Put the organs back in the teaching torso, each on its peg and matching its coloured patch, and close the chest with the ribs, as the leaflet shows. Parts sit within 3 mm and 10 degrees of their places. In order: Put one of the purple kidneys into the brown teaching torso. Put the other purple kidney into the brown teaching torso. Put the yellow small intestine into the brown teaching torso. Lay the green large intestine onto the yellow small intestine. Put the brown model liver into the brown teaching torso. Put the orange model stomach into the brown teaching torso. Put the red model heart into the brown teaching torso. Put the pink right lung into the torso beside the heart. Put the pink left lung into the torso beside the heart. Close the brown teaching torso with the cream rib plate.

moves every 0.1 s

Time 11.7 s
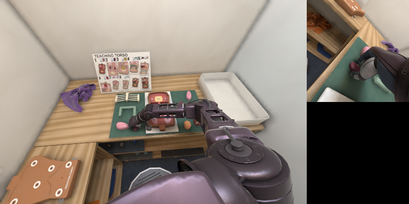C553 R469664323499600500400499495015t512520604i513559605m505537563r492534556l482533550e553598313

Ri500496500
Rt500503500i500496500
Rt500504500i500495500
Rt500501500i500498500
Rt500503499i500497499m500500498r500500498l500500499
Rt501505499i501495499m500500497l500500498
R500495500r500500498
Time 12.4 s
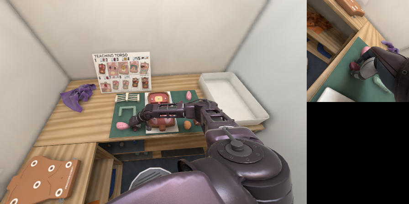C553 R469664323499600500400499495011t513522604i513556605m505537560r492534554l482533549e553598313

R500484500t500505499m500500498r500500498l500500498
R503472503
R509463508
R518463516
R528471525499499499500
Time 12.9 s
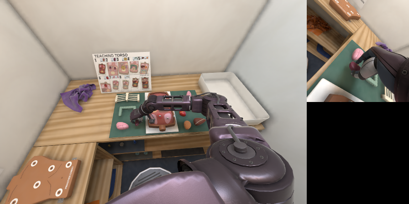C553 R474649328499600500400499495011t512523604i513556606m505537559r492533552l482533547e559591315

R536483532
R540492536
R541498537
R541500537500499500500
R540501536
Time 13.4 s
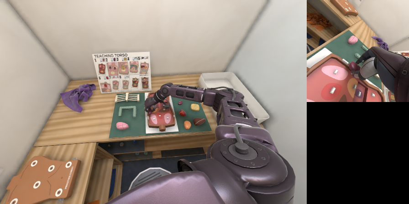C553 R494646347500600499400500494011t512523604i513556606m505537559r492533552l482533547e568584314

R541500536
R540500536
R537500533501499499500e499496503
R532503528e495498505
R526506524e491501505
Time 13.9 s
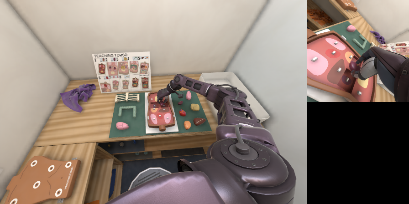C553 R512647362500600500400500493011t512523604i513556606m505537559r492533552l482533547e569582315

R517509516
R508510507
R502510500
R500508499
R499505499
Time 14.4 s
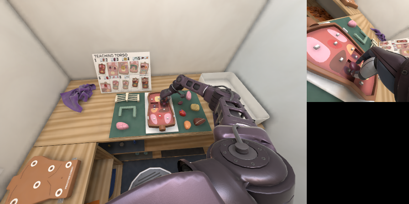C553 R517652367500600500400500493011t512523604i513556606m505537559r492533552l482533547e566584315

hold
R499500499t501504500m500500499r500501499l500501500
hold
hold
hold
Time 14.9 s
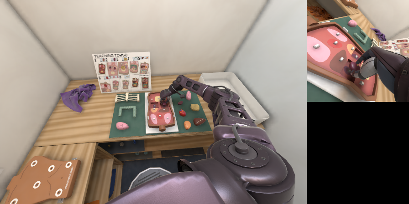C553 R517653367500600500400500493011t513522605i513555606m505537558r492534552l482534547e565585315

hold
R501500498501499500500
R502502497501498501500
R502504497
R500505498
R500505499
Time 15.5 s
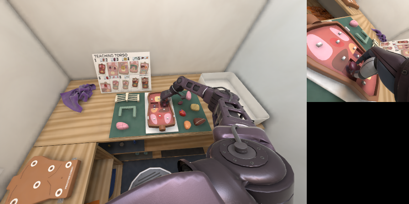C553 R517654366499600501400499491011t513522605i513555606m505537558r492534552l482534547e565586315

R499505499
R500506499
R500506499501500500500
R500506498
R499505498
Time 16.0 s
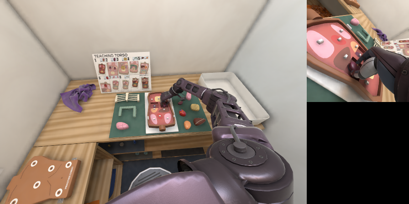C553 R518657366499600501400499491011t513522605i513555606m505537558r492534552l482534547e564587315

R499505499
R499505500
R499505499
R500504499
R500503499
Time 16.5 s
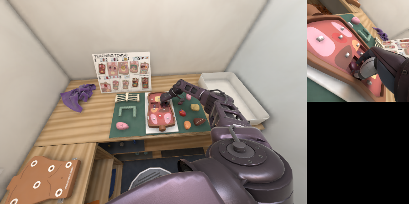C553 R517660366499600501400499491011t513523605i513556606m505537558r492534552l482534547e562589315

R500501498
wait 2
R500500499i500496499
R500499499t500502500i500498500
Rt500499500i500501500
R499497499t500497500i500503500
R499488499t500495500i500504500
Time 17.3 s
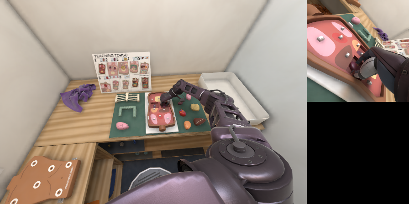C553 R518660366499600501400499491012t513522605i513557606m505537558r492534552l482534547e562589315

R502479500500502500500
R515475503500511500500
R528478507499522500500t500499500m500500502r500500502l500500501
R542486510499530500500t500500499i500500499m500500503e535483486
R548494512499533500500m500500503r500499502l500500501e531485485
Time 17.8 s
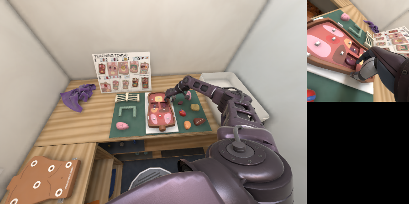C553 R525651369500600501401500512017t512518605i513560606m505537559r492534553l482534548e575582311

R548499512500533500500i500499500r500500502l500500501e526488485
R543502511500530500500m500500501
R534506509500525500500l500500501
R526510507500520500500m500500501r500500501l501499501
R515512503500512500500
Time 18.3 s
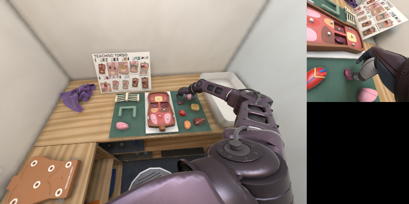C553 R548653375500600500421500561017t513519604i513560606m505537562r492534555l482533549e583579305

R505512500
R499508499
R498506499500500499500
hold
hold
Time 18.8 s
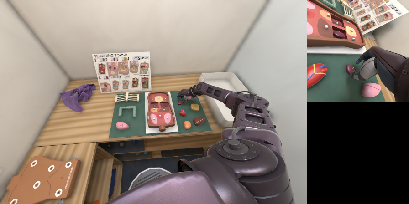C553 R549657375500600500424500565017t513519604i513560606m506537562r492534556l482533550e582581305

hold
R500502499t500496501i500504500
R499504498501499500500
R499509498t500497500
R498512499
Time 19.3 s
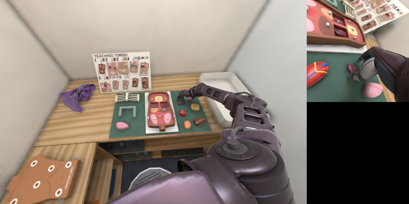C553 R549659375500600500423500564022t512515605i513563606m505537562r492534556l482533550e581582305

R498514499
R499513499
R500509499
R500504499
R499501499
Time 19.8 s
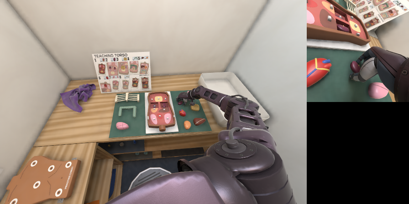C553 R549664375500600500423500564022t512515604i513563606m505537562r492534556l482533550e578586305

hold
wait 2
Rt500506500i500494500
hold
Ri500493499
Rt500504500i500493499
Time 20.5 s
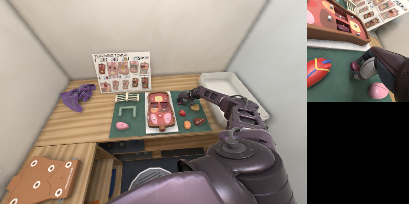C553 R549664375500600500423500564013t513521604i513557605m506537562r492534556l482533550e578586306

Rt500504500i500494500
Rt501500500i499500500
Rt500503499i500498499m500500499r500500499l500500499
Rm500500498r500500498
R499495499500503500500t500506499i501495499m500500497r500500497l500500498
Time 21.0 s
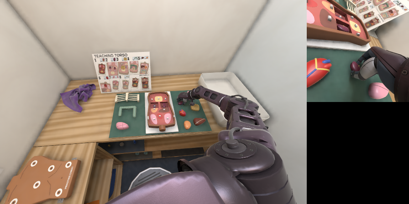C553 R549664375500600500423500564012t513521604i512556605m506537561r492534554l482533549e578586306

R499487499500508500500
R498481499500514500500m500500498
R496479499500518500500t500504499l500501499
R494479498500520500500r500501499
R491481497500520500500
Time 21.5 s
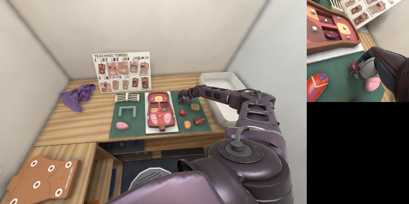C553 R548656374501600500443500582012t512522604i513555605m506537559r492534552l482534547e584577305

R487483496499521501500
R485485496499521501500
R484486496500522500500
R478488496500527499500
R470491495500532500500e486514508
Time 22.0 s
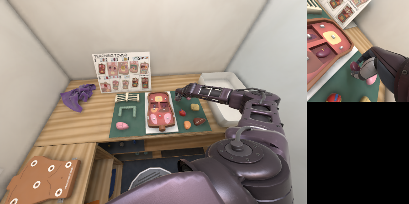C553 R539649373500600499481501598012t512522604i513555605m506537559r492535552l482534547e585575305

R466494495501535500500e479518512
R465497494501535500500e472521514
R465499493501535500500e465524516
R467500493500533500500e462520517
R472500494499527500500e465504521
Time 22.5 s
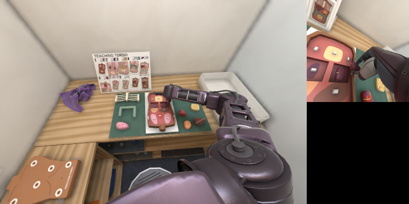C553 R524648370499600500534500594012t512522604i513555605m506537559r492535552l482534547e571585312

R478500495499521500500e469479528
R484500496500517499500e469464531
R485499496500518499500e466463528
R479499495499523500500e452464527
R472500494499530500500e437467524
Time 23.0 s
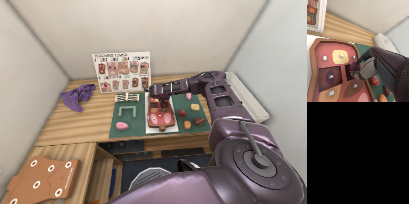C553 R512648368499600500569501573012t512522604i513555605m506537559r492535552l482534547e553571325

R470499494500532499500e432474517
R471500494500531499500e437485508
R475501494500526499500e449494501
R480503494500521500500e460501498
R488506496500512500500e476505497
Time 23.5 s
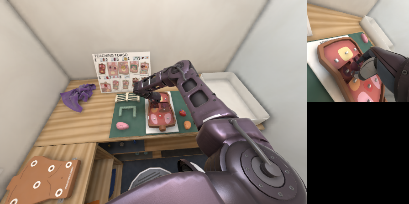C553 R500649366500600500594500534012t512522604i513555605m506537559r492535552l482534547e525564329

R495510497500505500500e488508497
R500509498
R500507498
hold
hold
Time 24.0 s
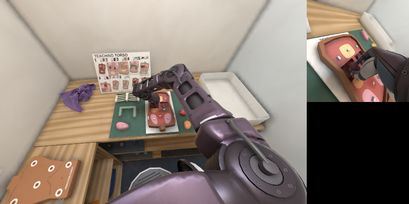C553 R500653365500600500595500533012t512522604i513555605m506537559r492535552l482534547e521567328

hold
hold
Rt501504499
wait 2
R500500500
R501501501502500501500
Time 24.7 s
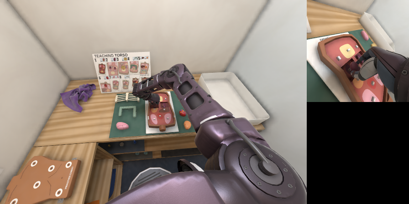C553 R500653365500600500595500533012t513522604i513555605m506537559r492535552l482534547e521567328

R502502502503499501500
R502503501
R501505500501500500500
R499506499
R499506499
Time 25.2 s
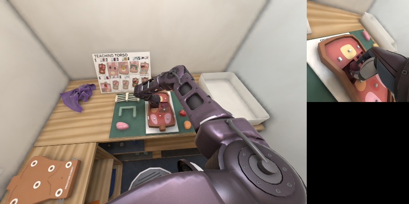C553 R500655366499600503594500533012t513522604i513555605m506537559r492535552l482534547e522569328

R499505499
R500505499
R500505498
R500505499
R499505499
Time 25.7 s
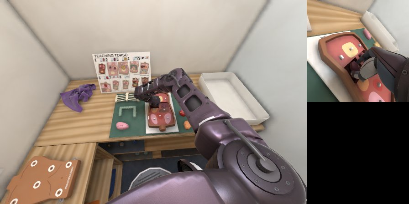C553 R500658366499600503594500533012t513522604i513555605m506537559r492535552l482534547e521571327

R499505499
R500505498
R500505498
R500503499
R499501499
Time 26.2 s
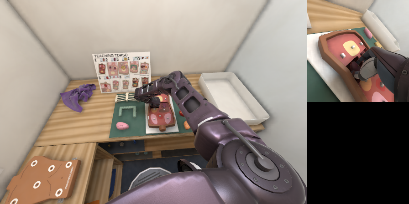C553 R500661366499600503594500533012t513522604i513555605m506537559r492535552l482534547e520573327

R499499499
hold
hold
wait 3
Rt501503500i500497500
R500498499t500501500i500499500
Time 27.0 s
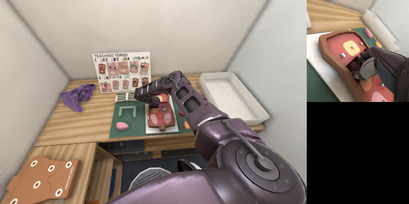C553 R500661366499600503594500533012t512521604i513555606m506537559r492535552l482534547e520573327

Rt500498500i500502500
R500496499t500498500
R499488499
R500477499500499500500i500501500
R508466499500495500500i500502500m500500501r500500501l500500501
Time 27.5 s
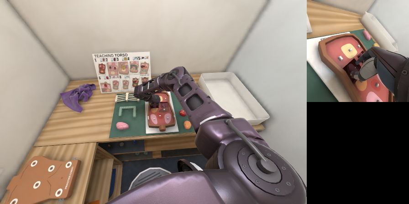C553 R501654366499600503594500534015t512520604i513557605m506537559r492535552l482534547e522570328

R519460499500490499500m500500502r500500502
R535468498499486499500l500500501e544465506
R547480498499484499500m500500502l500500501e550470501
R554492497499484499500r499500501l500500501
R553497497499484500500m500500502
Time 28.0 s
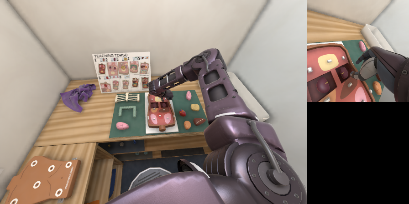C553 R518643366500600502584499554016t512519604i513559605m506537561r492535554l482534548e544555330

R547501497499486500500l500500501e551497488
R539503498499488499500r500499501e546506486
R528506499499491499500e535512487
R519508499500494499500l500499501e525513489
R510505499500497500500
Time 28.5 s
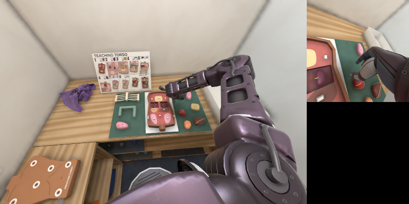C553 R536645366500600500572500570016t512519604i513559605m506537562r491534555l482534549e564556324

hold
Rl501500500
hold
hold
Re502504499
Re508511495
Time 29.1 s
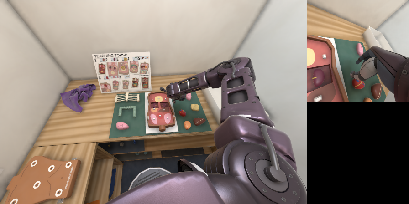C553 R537646366500600500571500570016t512519604i513559605m506537562r491534555l482533550e565558323

Re512517492
R500499499e512519491
Re511518491
Re510517491
Re507518492
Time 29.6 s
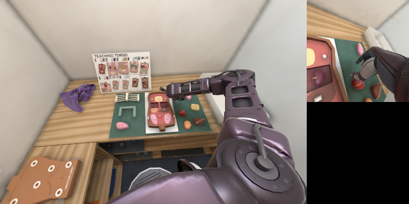C553 R537646366500600500571500570016t512519604i513559605m506537562r491534555l482533550e570567319

Re506514493
hold
hold
hold
R509496499500497499500t500493500i499507500
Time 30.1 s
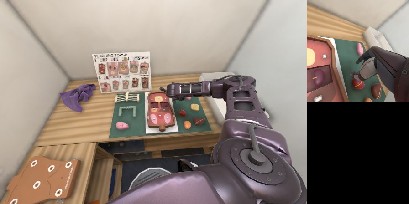C553 R537646366500600500571500570016t512519604i513559605m506537562r491534555l482533550e572570317

R521493499500493499500t500481500i499519500e519486491
R535494498500489500500t500481500i500520500e529484483
R545496498500486501500t500486500e536485475
R551498497500484500500
R553500498501484500500
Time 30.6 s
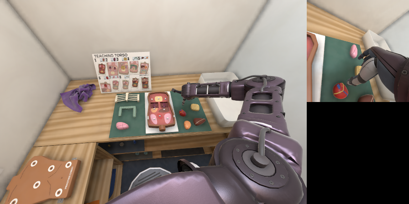C553 R555644365500600500556500583047t512499605i513580606m506537563r491534555l482533550e586564308

R549506498501485500500
R543512499500486500500
R530519499500488500500
R517523500500490500500
R506521499
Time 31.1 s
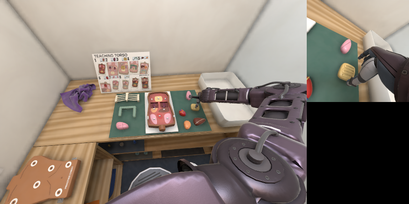C553 R574651365500600500536500593047t512498605i513580606m506537563r491534555l482533550e593563300

R501515499500498499500
R499509500
R499506500
hold
hold
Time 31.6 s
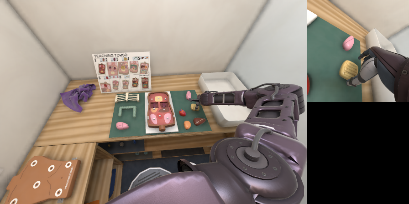C553 R575656365501600500534500594047t512498605i513580606m506537563r491534555l482533550e591565301

hold
R499506499
R499514499500500501500
R499518499
R500517499
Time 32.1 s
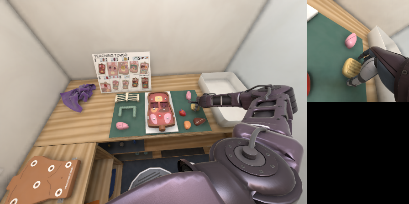C553 R574662365500600500534500594047t512498605i513580606m506537563r491534555l482533550e590567303

R499511499
R499506499
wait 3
Rt500504500i500496500
hold
Rt500504500i500496500
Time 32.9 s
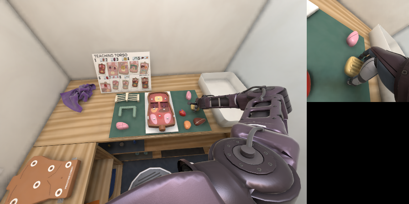C553 R574664365500600500534500594042t512502605i513577606m506537563r491534555l482533550e588570304

Rt500504500i500496500
Ri500496500
Rt500503500i500496500
Rt500503500i500496500
Rt500503500i500501500
Rt500501500i500498500
Rt500504500i500494500m500500497r500500498l500500498
R499494500
R499483500t500505500i500494500r500500497l500500498
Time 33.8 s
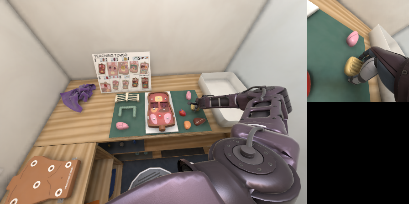C553 R574664365500600500534500594036t512506605i513572606m506537560r491534554l482533548e589569303

R495469500500498500500t501506500m500500497l500500498
R490457501500497500500r500500498
R479456504500496500500i501494500m500500497r500501498l501501498
R465463507500496500500t500505500
R454476510500496500500e490496513
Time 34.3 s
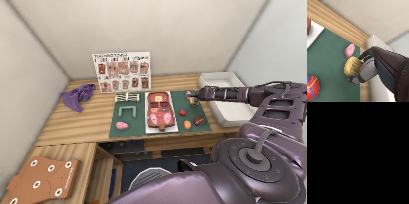C553 R567646367500600500530500596035t513506605i513572606m506537557r492534551l482534546e593562301

R449488512500496500500e481502522
R451497512500496500500e477506524
R457502510500497500500e477508522
R467505507500497500500
R476507504
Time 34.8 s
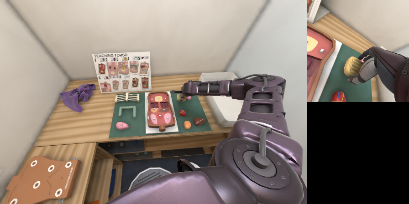C553 R546644372500600500524500597035t513506605i513572606m506537556r492534551l482534546e583564310

R485507502
hold
hold
hold
hold
hold
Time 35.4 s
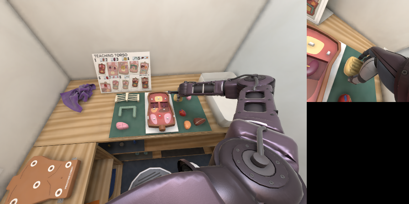C553 R541646373500600500523500597035t513506605i513572606m506537556r492534551l482534546e580566313

hold
R499499499e503506496
Re504513493
Re505516491
Re504514492
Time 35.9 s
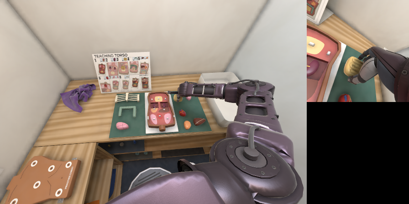C553 R541646373500600500523500597035t513506605i513572606m506537556r492534551l482534546e581570310

Re503513493
Re503512493
Re502511494
hold
hold
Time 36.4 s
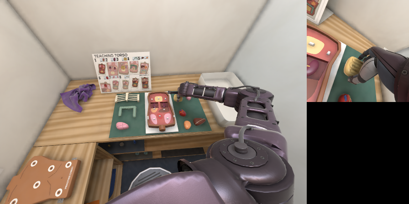C553 R541646373500600500523500597035t513506605i513572606m506537556r492534551l482534546e582575308

hold
R491496501500499500500
R481493503500497500500
R470494506500496500500
R462496508500496499500
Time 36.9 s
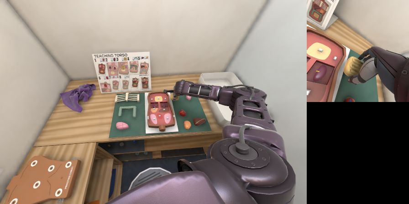C553 R533644375500600500519500598035t513506605i513572606m506537556r492534551l482534546e579576310

R456498509500496499500
R453499510501495500500
R456502509501495500500
R461504508501496500500
R469509505500497500500
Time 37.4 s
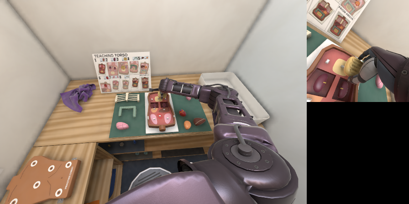C553 R512646379500600500512500599035t513506605i513572606m506537556r492534551l482534546e564583317

R479513503500497500500
R489514501
R496512499
R500509499
R500505499
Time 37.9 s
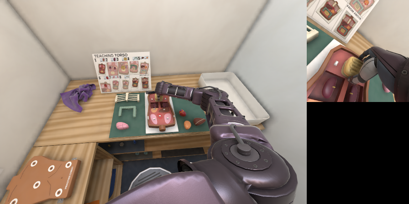C553 R508652380501600500510500600035t513506605i513572606m506537556r492534551l482534546e558586318

R499502499
hold
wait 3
R500500499
R500502500500499501500
R500503500
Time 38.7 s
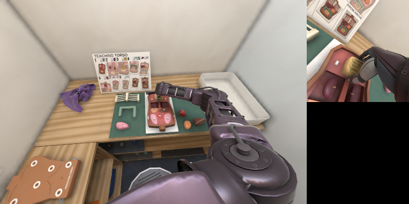C553 R508653380500600500509500600035t513506605i513572606m506537556r492534551l482534546e557587318

R500502500500500501500
R500502499
R499504499
R499505499
R499505499
